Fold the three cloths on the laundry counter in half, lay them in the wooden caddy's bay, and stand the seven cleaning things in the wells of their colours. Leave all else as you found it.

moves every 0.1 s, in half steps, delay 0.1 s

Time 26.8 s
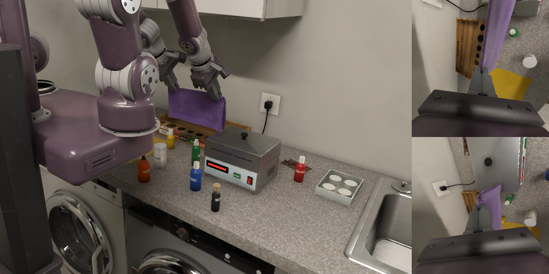C524 R513582510532582547454557432004e473482442 L479581534533582546453557433004e411489487

B502511500
B502511501
B502511501
B502510500
B502510500
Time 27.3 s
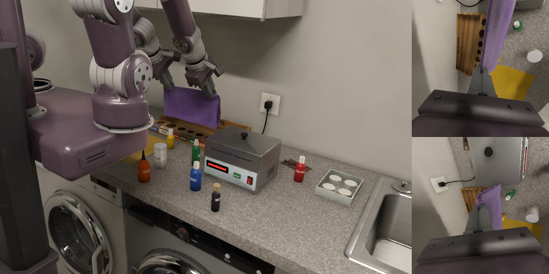C524 R508582514532582547454557432004e469482446 L475581538533582546453557432004e407489491

B501510500
B501509500
B501508500
B502507500
B502507500
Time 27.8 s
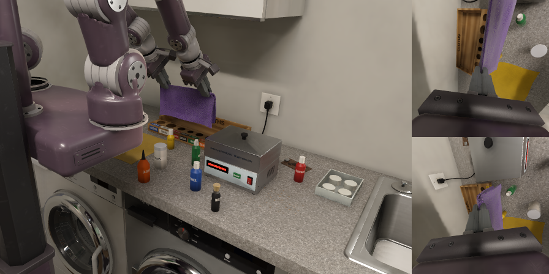C524 R505582517532582547454557432004e465482450 L471581541533582546453557433004e403489494

B501506500
B501505500
B501503500
B500502500
hold
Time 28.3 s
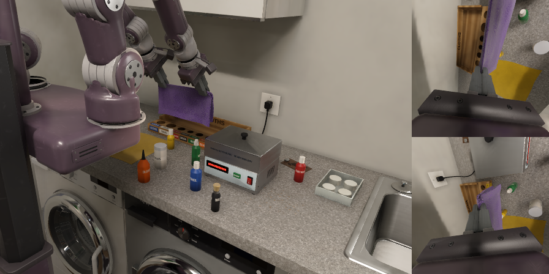C524 R503582519532582547454557432004e464482451 L470581543533582546453557432004e402489496

hold
B501501500
hold
B500502500
B500503500
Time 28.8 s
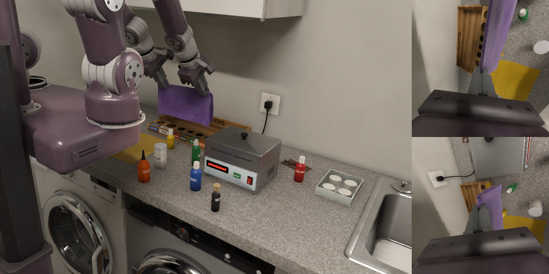C524 R503582520532582547454557432004e464482451 L469581544533582546453557432004e401489496

B501503500
B501503500
B501504500
B501505500
B501505500
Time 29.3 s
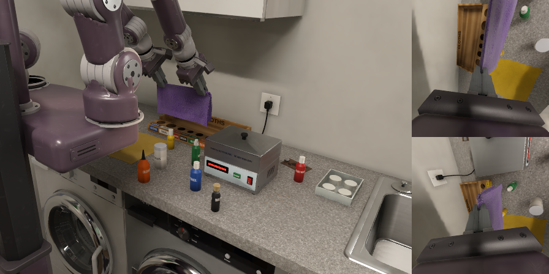C524 R502582521532582547454557432004e462482453 L468581545533582546453557433004e400489498

B500505500
B501505500
B501505500
B501506500
B501506500
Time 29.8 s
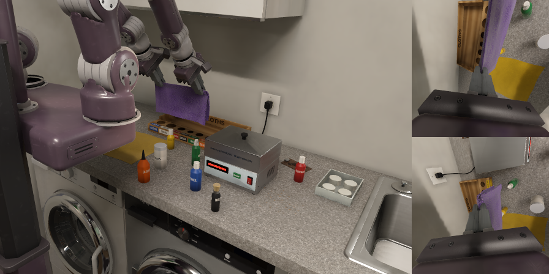C524 R500582522532582547454557432004e460482455 L466581547533582546453557433004e398489500

B501505500
B501505501
B502505501
B502505501
B502504502
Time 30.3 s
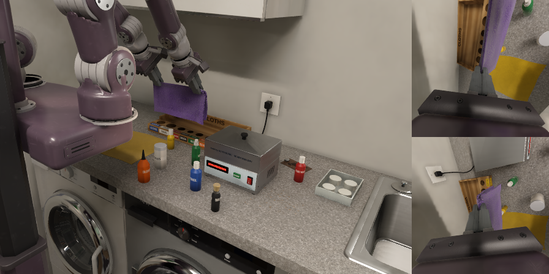C524 R498582523533582547454557432004e458482456 L464581547533582546453557433004e397489501

R500500504500500500500 L500500504 B499494500
B498487500
B498488499
L507500495
hold
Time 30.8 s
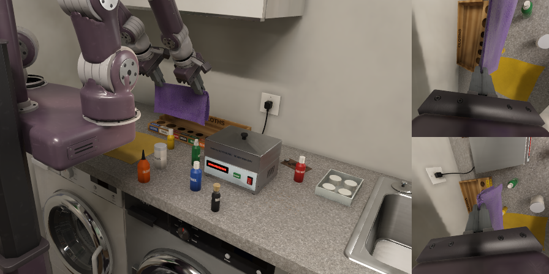C524 R501582522532583547453556432004e461482454 L468581546532582547453557433004e399489499

hold
hold
hold
R502498497
hold
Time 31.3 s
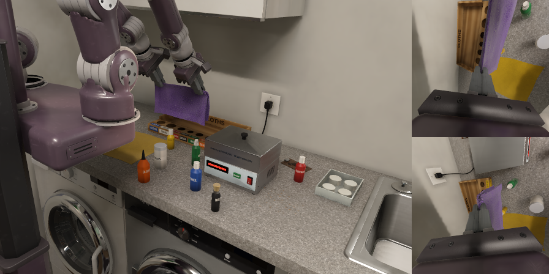C524 R500582522532583546453556432004e461482454 L467581546533582546453557433004e399489499

hold
hold
R496498500500500500500
hold
L498498499
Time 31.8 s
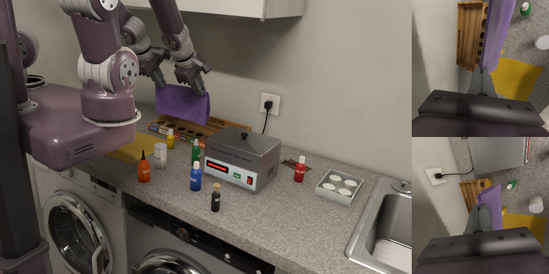C524 R500582521532583546453556432004e461482454 L467581546533582546453557433004e399489499

hold
hold
hold
B500498500
B499495500
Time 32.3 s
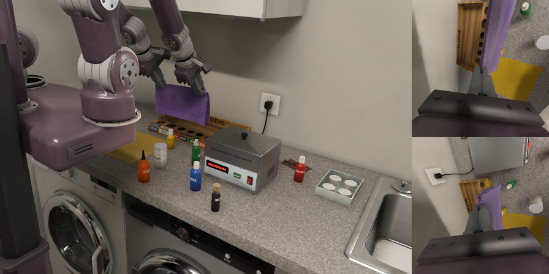C524 R500582521532583546453556432004e461482454 L467581545533582546453557433004e399489499

B499494500
B499496500
B500502500
L497498501500500500500
hold
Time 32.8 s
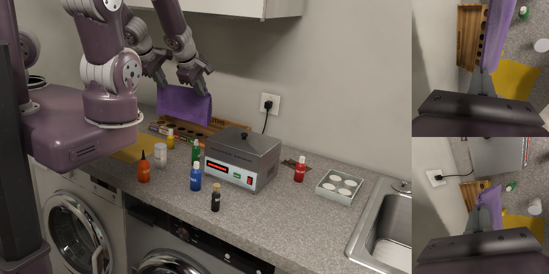C524 R501582520532583546453556432004e462482453 L468581544532583546452556433004e400489498

R494498503
hold
hold
hold
hold
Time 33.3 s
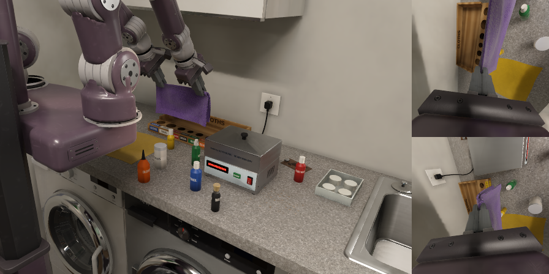C524 R501582520532583546453556432004e462482453 L468581545532583546452556432004e400489498

hold
hold
hold
hold
hold
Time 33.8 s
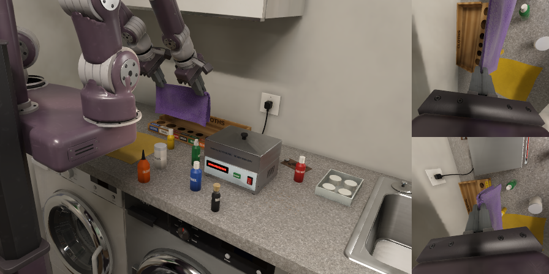C524 R501582521532583546453556432004e462482453 L468581545532583546452556432004e400489498

hold
hold
hold
hold
hold
